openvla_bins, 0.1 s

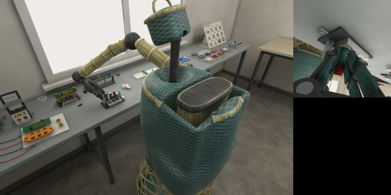R -332 -13 1291, 75 63 20, 26 -57 78, 20. Base. Camera 1637, -3 -82 -58

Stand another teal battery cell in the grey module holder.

128 130 129 128 128 128 0 128 128 128
